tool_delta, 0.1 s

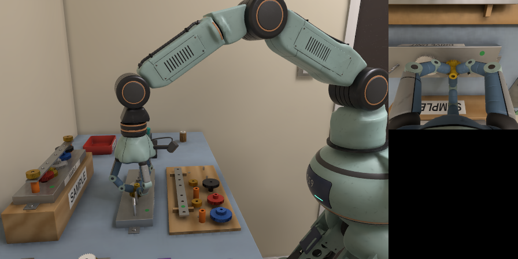R -138 349 640, 0 100 -1, -40 -1 -92, 12, tips 0 -14 132, 12 7 131, -12 6 132. Base. Camera 1236, 0 28 96, 100 -1 0

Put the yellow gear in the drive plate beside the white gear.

R500500505500500500488t500503498i494497497m505497497
